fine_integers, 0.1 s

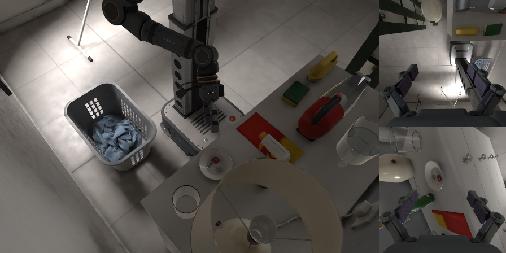R 373 -360 77, 59 -39 -71, -59 39 -71, 106. L 402 338 379, 0 0 -100, 0 -100 0, 106. Camera 670 -729 869, -38 35 -86, 67 74 1
37330,-36020,7725,-12390,22980,-9513,10593,40208,33774,37927,-31412,2,27,10600

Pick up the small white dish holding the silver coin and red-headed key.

37346,-36094,7741,-12394,22985,-9512,10600,40196,33783,37932,-31408,1,11,10599
